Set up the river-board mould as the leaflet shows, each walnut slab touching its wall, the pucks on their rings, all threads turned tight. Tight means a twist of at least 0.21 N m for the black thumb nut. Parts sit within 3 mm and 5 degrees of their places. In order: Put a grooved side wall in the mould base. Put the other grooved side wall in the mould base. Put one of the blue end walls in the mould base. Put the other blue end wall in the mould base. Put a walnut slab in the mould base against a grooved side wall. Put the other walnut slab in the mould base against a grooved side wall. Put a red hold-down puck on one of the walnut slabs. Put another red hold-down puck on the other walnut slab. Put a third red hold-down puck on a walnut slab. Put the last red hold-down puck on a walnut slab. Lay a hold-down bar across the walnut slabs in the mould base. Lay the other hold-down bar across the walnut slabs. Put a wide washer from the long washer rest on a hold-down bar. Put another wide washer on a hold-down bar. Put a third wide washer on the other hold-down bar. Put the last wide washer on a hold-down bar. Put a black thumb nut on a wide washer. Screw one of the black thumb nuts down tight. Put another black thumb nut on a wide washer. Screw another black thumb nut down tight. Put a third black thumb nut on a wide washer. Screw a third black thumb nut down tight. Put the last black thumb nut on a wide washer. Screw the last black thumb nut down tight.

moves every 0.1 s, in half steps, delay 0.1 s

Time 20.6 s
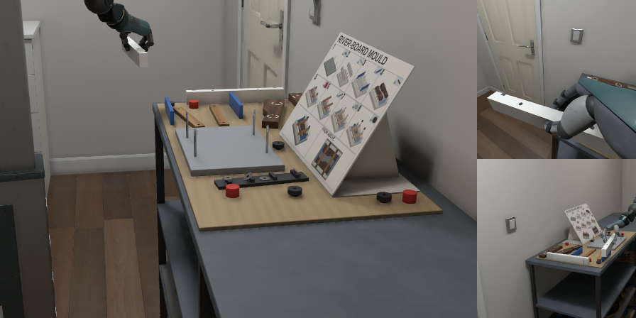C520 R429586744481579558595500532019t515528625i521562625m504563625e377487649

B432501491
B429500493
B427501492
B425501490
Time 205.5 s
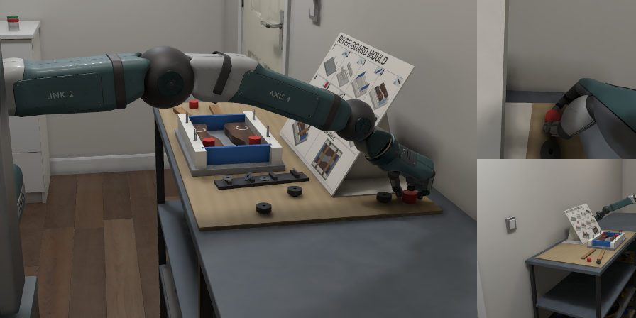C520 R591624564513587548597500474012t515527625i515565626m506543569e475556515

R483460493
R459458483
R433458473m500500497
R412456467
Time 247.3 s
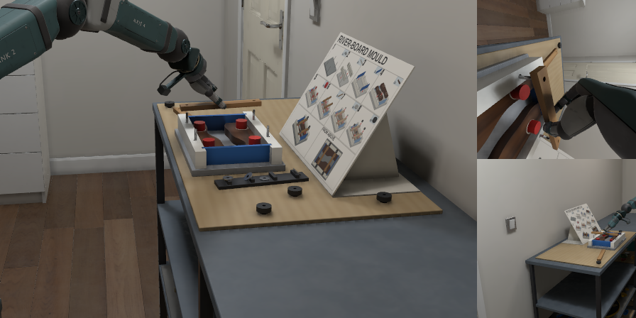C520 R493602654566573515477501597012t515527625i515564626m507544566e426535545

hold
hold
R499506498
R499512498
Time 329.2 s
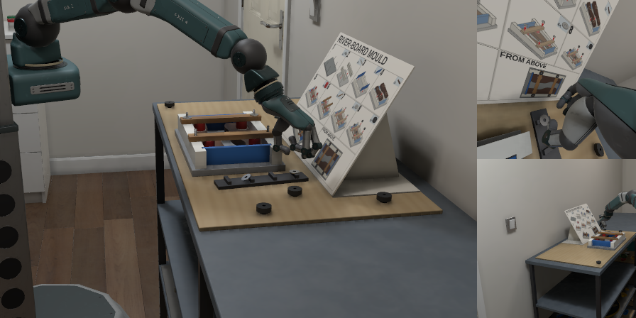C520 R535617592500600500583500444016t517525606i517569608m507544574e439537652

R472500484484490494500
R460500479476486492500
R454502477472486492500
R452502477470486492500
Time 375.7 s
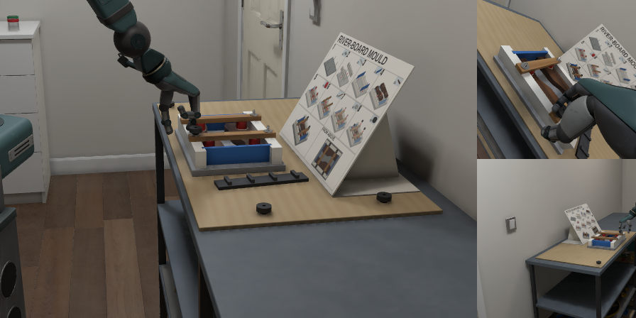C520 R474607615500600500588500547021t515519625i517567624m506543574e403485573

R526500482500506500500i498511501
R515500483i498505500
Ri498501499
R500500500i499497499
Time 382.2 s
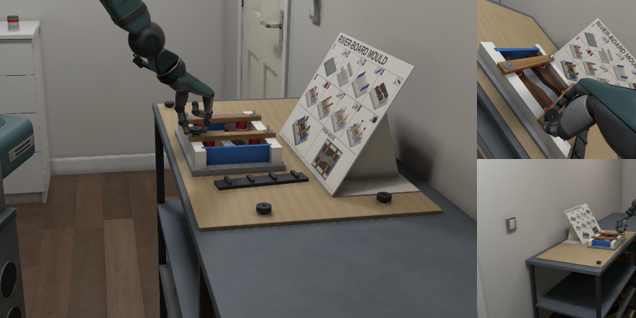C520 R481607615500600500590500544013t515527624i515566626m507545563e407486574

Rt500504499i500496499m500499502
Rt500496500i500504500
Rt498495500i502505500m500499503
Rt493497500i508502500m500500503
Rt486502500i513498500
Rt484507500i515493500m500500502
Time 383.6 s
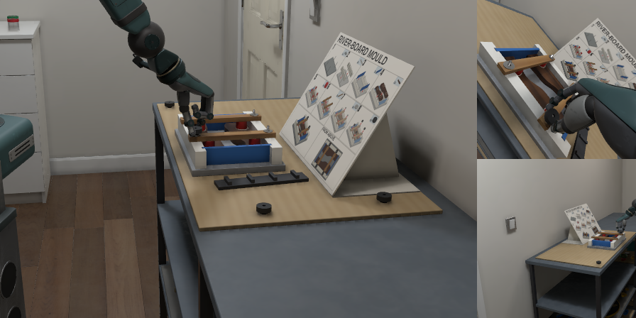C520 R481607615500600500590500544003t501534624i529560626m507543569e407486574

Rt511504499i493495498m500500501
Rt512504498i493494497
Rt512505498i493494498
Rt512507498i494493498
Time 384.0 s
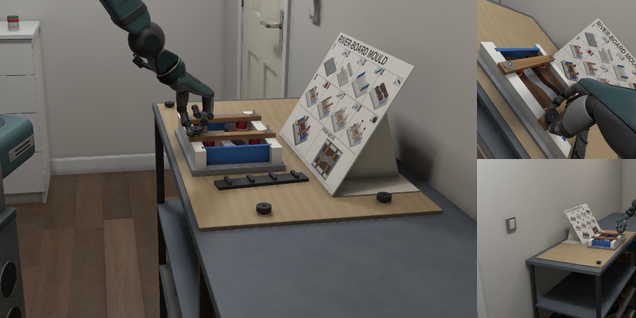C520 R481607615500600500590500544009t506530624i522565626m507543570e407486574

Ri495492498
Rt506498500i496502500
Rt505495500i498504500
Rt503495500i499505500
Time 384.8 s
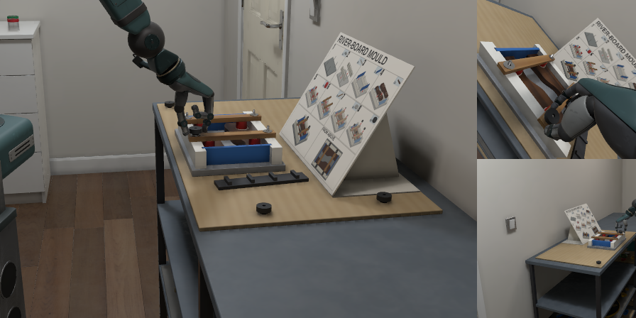C520 R481607614500600500590500544017t508524624i523570626m507544570e407486574

Rt493508500i506492499
Rt502510500i499491499
Rt507511500i494490498
Rt509507500
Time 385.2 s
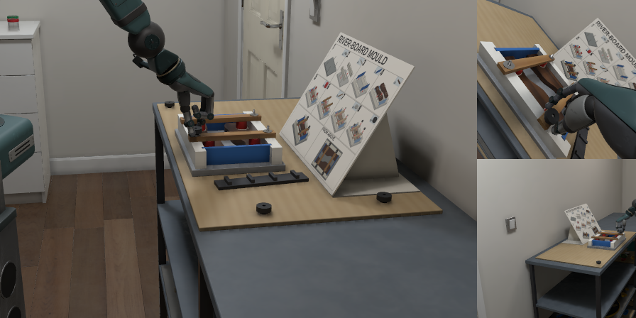C520 R481607614500600500590500544003t499534625i531560626m507544570e407486574

R500500500i495494498
Rt508504499i495494498
Rt509503499i494495498
Rt511503499i493495498
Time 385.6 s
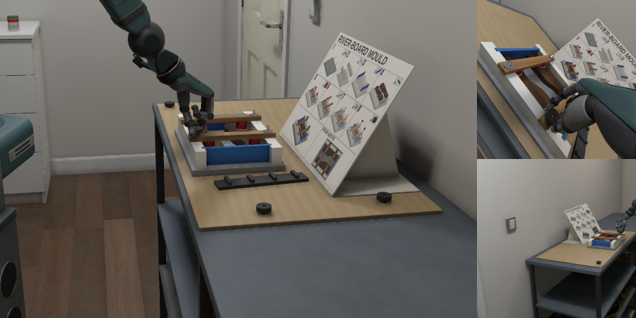C520 R481607615500600500590500544003t500534624i528561626m507544570e407486574

Rt513503499i493495497
Rt514504499i493494498
Rt515505499i493494498
Rt516506499
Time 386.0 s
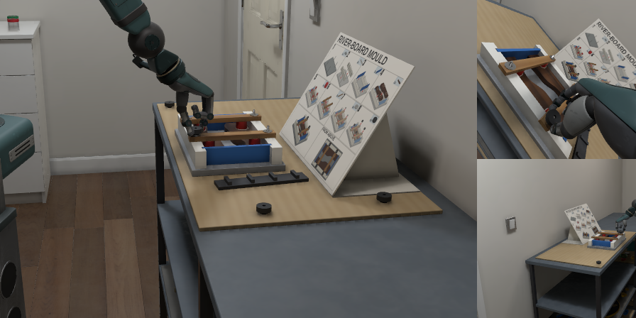C520 R480607615500600500590500544008t502531623i521564626m507544570e407486574

Rt513497501i495502500
Rt512495501i496505500
Rt511494501i497506500
Rt501496500i501503499
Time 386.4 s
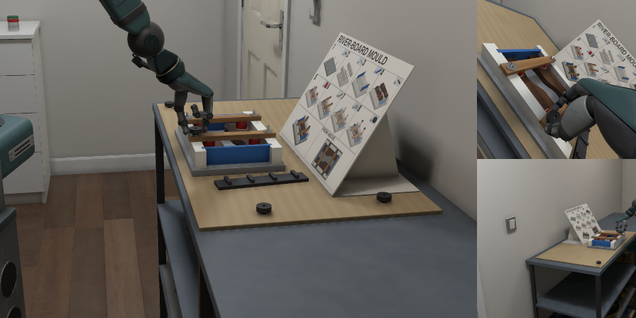C520 R480607615500600500590500544015t513526624i515569626m507544570e407486574

Rt492499500i508500499
Rt486504500i514496500
Rt485508500i515493500
Rt490509500i509492500
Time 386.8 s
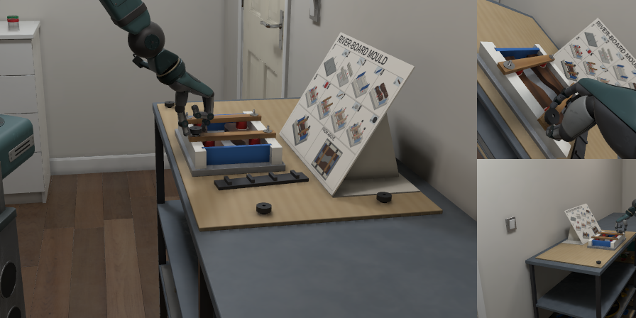C520 R481607614500600500590500544016t504525624i526568626m507544570e407486574

Rt499509500i502492499
Rt506510500i496490499
Rt508510499i494490498
Rt508505500i495493499
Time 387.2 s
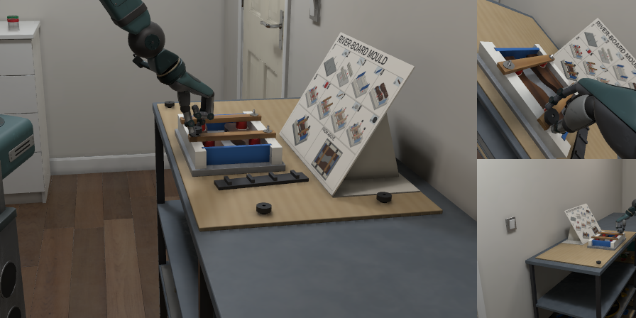C520 R481607614500600500590500544003t500534625i531560626m507544570e407486574

Ri495494498
Rt508504499i494495497
Rt510504499i493495497
Rt512503499i493495498
Rt514503499i493495498
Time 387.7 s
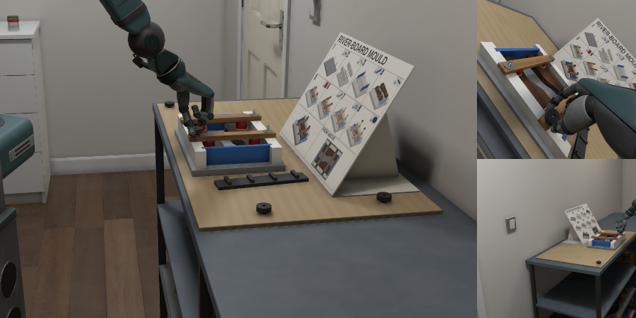C520 R481607615500600500590500544004t501534624i526561626m507544570e407486574

Rt515504499i493495498
Rt515506499i493494498
hold
Rt513504500i497495499
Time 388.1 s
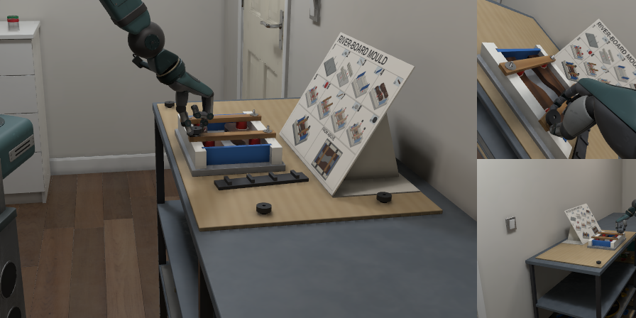C520 R480607615500600500590500544009t503530623i519564626m507544570e407486574

Rt512498501i497501500
Rt512494501i498506500
Rt510495501
hold
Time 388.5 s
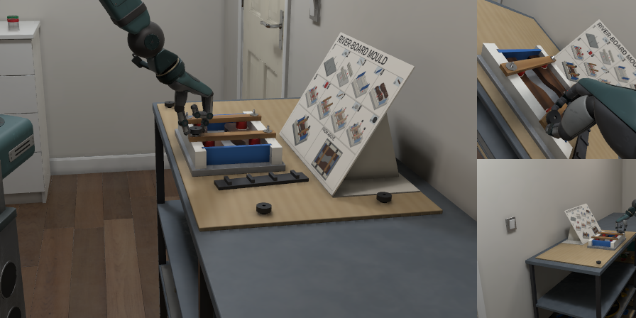C520 R480607615500600500590500544014t512526624i516568626m507544570e407486574

hold
hold
hold
Rm500500502
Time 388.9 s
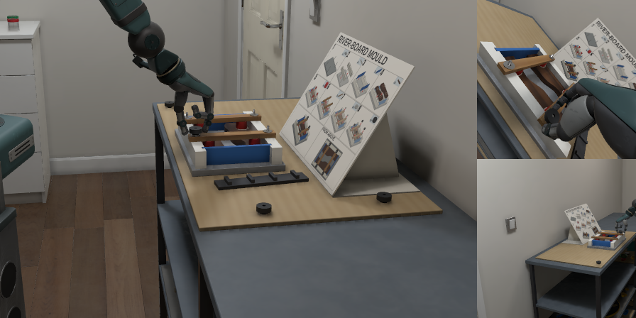C520 R481607614500600500590500544019t515523625i515571626m507544570e407486574

Rm500499503
Rm500500502
Rt500498500i500502500m499500502
hold
R500502500
hold
Ri500500499
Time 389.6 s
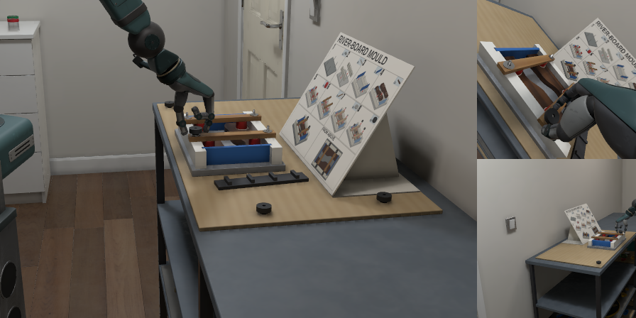C520 R481607614500600500590500544022t515521625i515573626m506543574e407486574

hold
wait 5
R500502500
hold
hold
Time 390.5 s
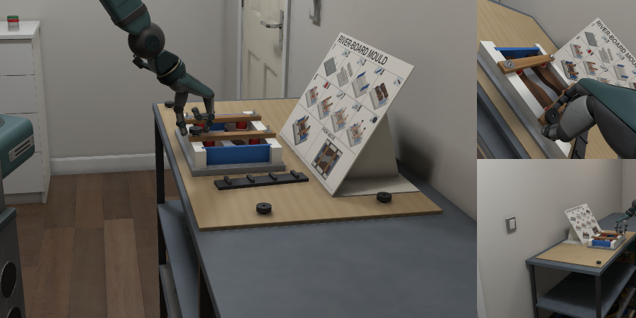C520 R481608614500600500590500544022t515521625i516573625m506543574e407486574

hold
R500502500
hold
R500502500
hold
R500502500
Ri499501501
R500500500
hold
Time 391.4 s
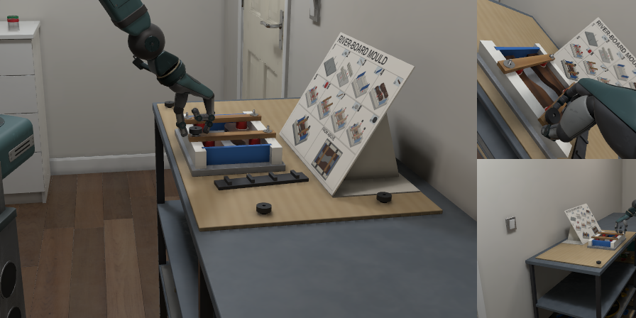C520 R481608614500600500590500544022t515521625i516572625m506543574e407486574

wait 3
Ri499501500
Rt500502500i500498500
Rt500506500i500493500
hold
Rt500506500i500492500
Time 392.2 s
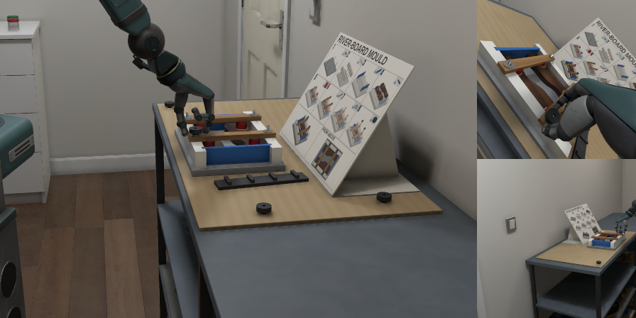C520 R481608614500600500590500544020t515523625i515572626m506543574e407486574

Rt500505499i501492499
Rt500500499i501491499
Rt500504499i501493498
Rt500508498i501490497m500500498
Rt501513497i502486496m501500497
Rt501513497i502486496
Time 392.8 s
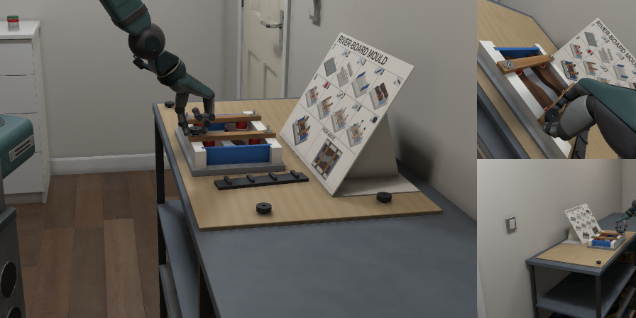C520 R481608614500600500590500544013t515527624i515566626m506543573e407486574

R498504501m500500497
Rm500500497
Rm500500497
R500502500m500500497
hold
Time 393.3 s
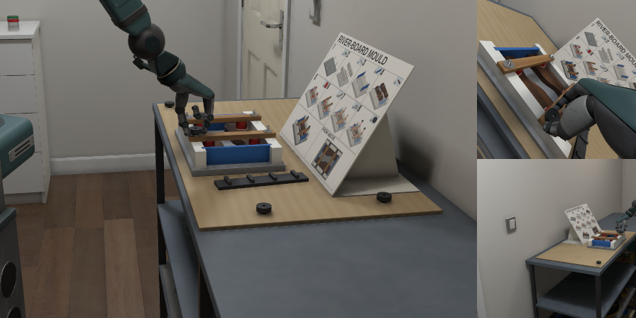C520 R481608614500600500590500544012t516528624i515565626m507543568e407486574

Rm500500497
hold
hold
R498504501500500500500m500501498
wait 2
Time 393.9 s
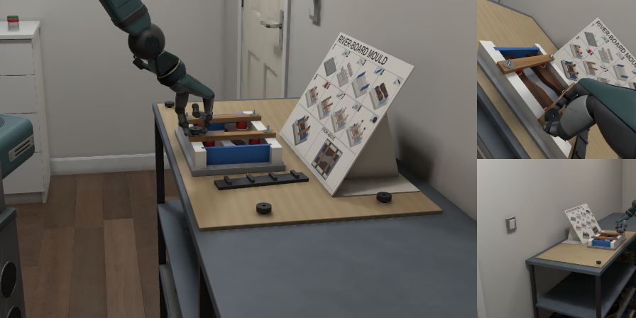C520 R481608614500600501590499543012t516527624i515565626m507544564e407486574

R500502500
hold
hold
R500500500t501515496i502484495m500501499
Rt501520494i503478493
Rt501521493i503478492
Ri504478492
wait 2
R499500498503504500500
R499500498505508503500
R499500498508514504500
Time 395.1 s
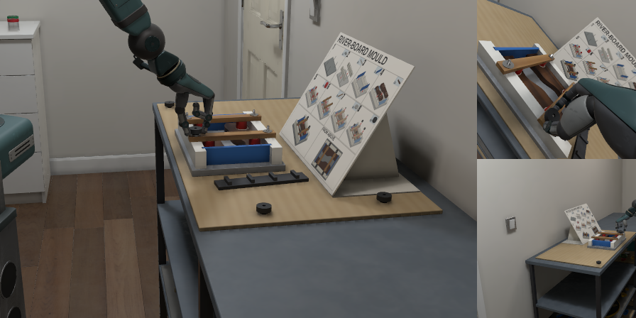C520 R481608614500600501590499543012t516528624i516565626m507545562e407486574

R499500498511518504500
R499500496514520504500
R499500496514520504500
R499500496514522504500
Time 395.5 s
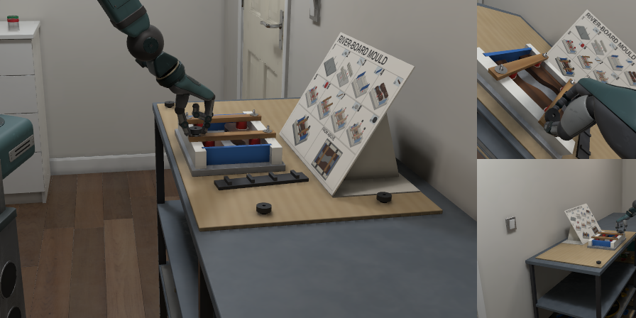C520 R481608614498600509595499532012t514528624i516565626m507545562e407486574

R499500496515522506500t505520494
R499500496515522503500
R499500493515520503500
R499502493514520502500t508520494
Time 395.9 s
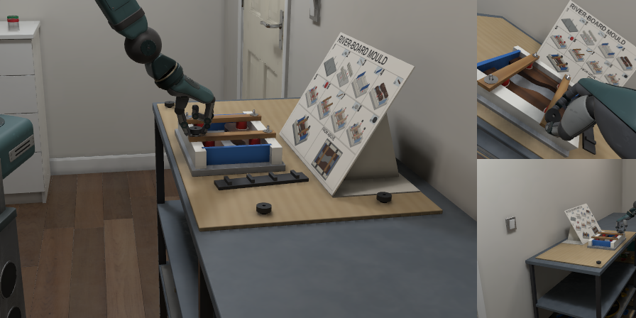C520 R481608614497598520599500517011t511529624i516565626m507545562e407486573

R498502494514518502500
R498500494513516500500
R499502493511514501500t511520494
R499502493508510501500
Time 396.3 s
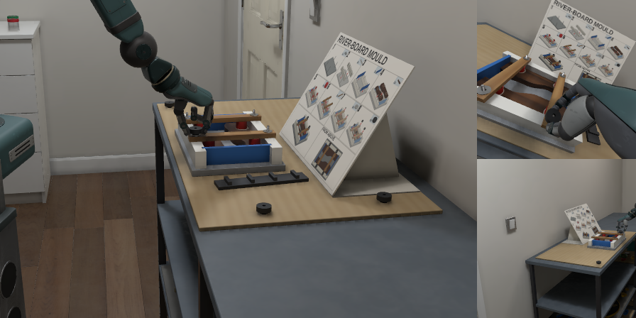C520 R481608614499595530600500505011t510529623i517565626m507545562e407486573

R499500496506508501500
R499500496
Rt513520494
hold
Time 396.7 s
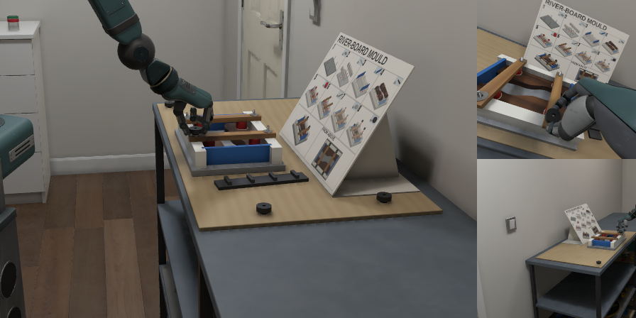C520 R481608614500594534600500500011t510529623i517565626m507545562e407486573

hold
R500500500500500500500
Rt514520494
hold
hold
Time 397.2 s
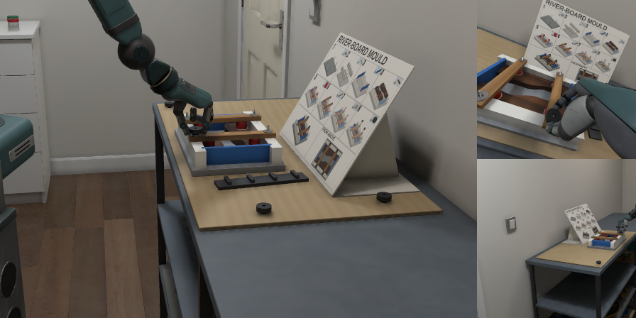C520 R481608614500594534600500500011t512529624i517565626m507545562e407486573

Rt509513497i501487496
R499500496t501502500i500498500
R501500494500502500500t499498500i500502500
Rt499496500i500503500
Rt501493500i500506500m500499502
Rt503493500i499506499m500499505
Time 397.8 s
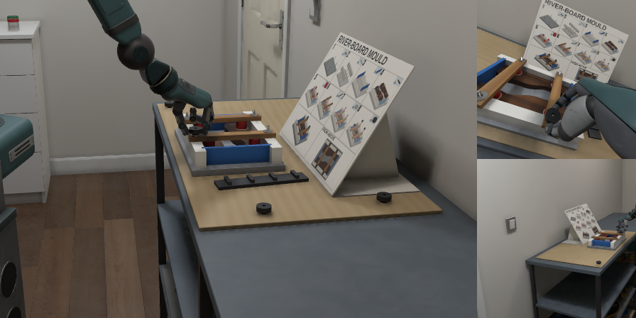C520 R481608614500594534600500500016t511526624i517568626m507545562e407486573

Rt503496500i498506499m500499506
Ri498504499m500500506
Rt501500500i499500500m500500506
Rt501500500m500500505
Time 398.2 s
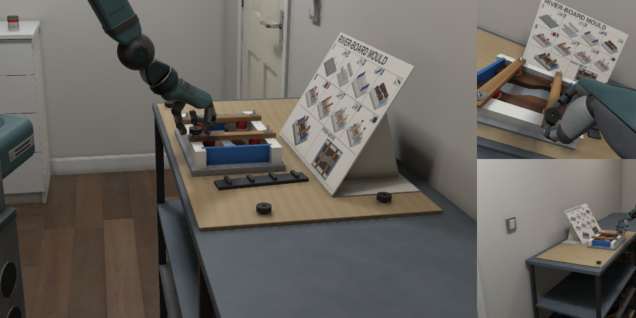C520 R481608614500594534600500499023t514521624i515574625m507544569e407486573

hold
Rm500500502
Ri500499500
hold
R498494501i500499500
R498478501i500499500
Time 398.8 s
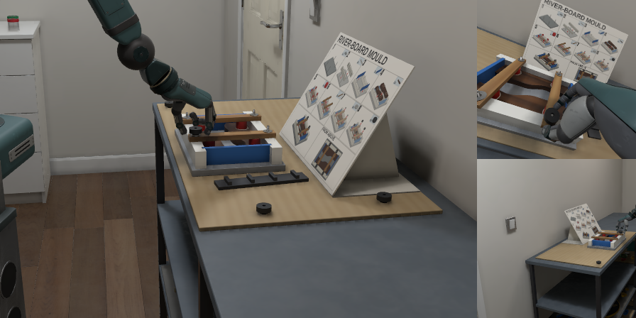C520 R481608614500594534600500499022t515521624i515573625m507544574e407486573

R500462500
R500458500
R500466500
R500482500
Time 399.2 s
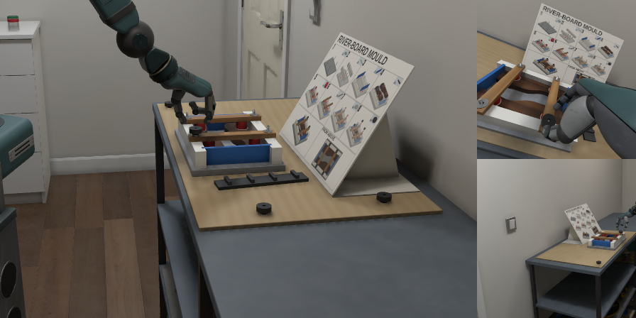C520 R481601614500594534600500499022t515521624i515573625m507544574e402484571

R500494500
hold
hold
R508502529497492500500t501497500i500503500
R516506562496482498500
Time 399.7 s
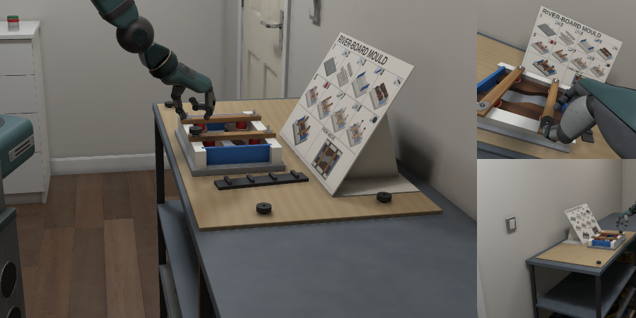C520 R481599614500594534600500499022t515521624i515573625m507544574e400483570

R518510590493474498500
R516512604490470497500
R513512612490468497500
R507512615492468496500
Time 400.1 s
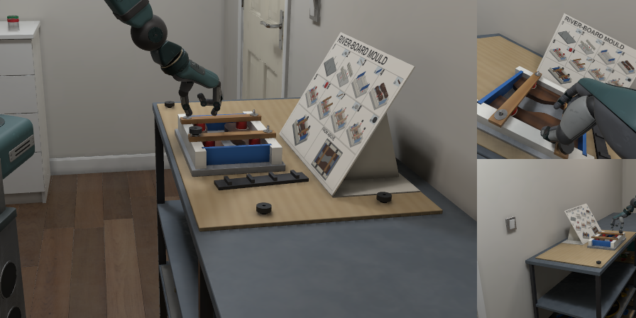C520 R484601630496596529599499516026t515518624i515575625m507544574e407487577

R501510617493470495500
R495510616493470495500
R490510616493470495500
R486510614492470496500
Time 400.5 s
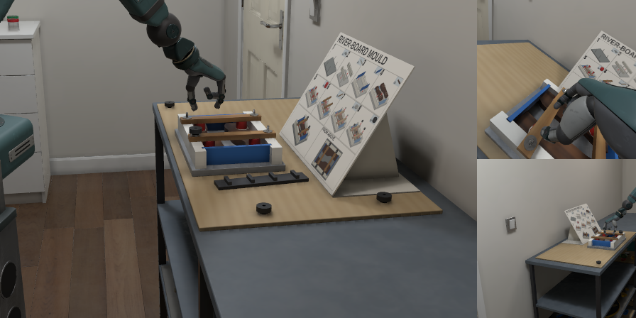C520 R485603653493597521593498537027t515518624i515576625m507544574e413493588

R481510615493472495500
R476510614493472495500
R471510612493472495500
R467510610493472495500
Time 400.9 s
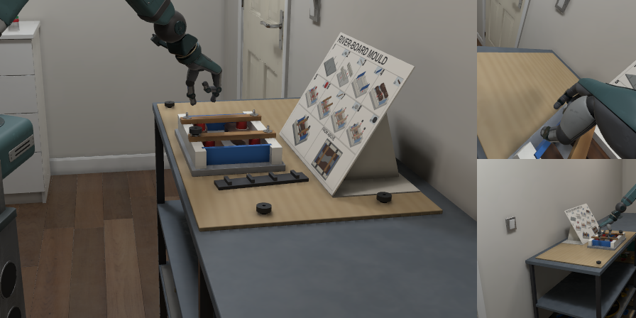C520 R482605673493599515584498554027t515518624i515576625m507544574e415500599

R463510608495474494500
R461510608496474495500
R455510607496474495500
R451510605495474494500
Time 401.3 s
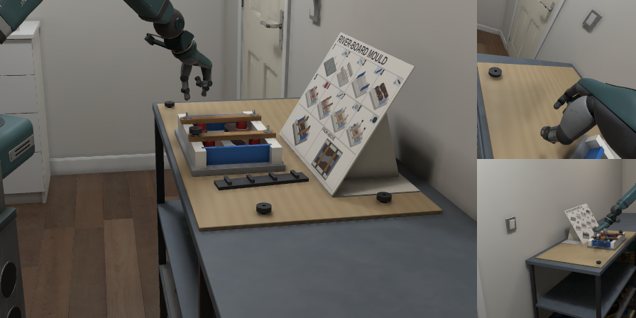C520 R475608697494600508570499571027t515518624i515576625m507544574e415509611

R448508602495474494500
R446508599496474495500
R442510597498476494500
R441510593498476494500
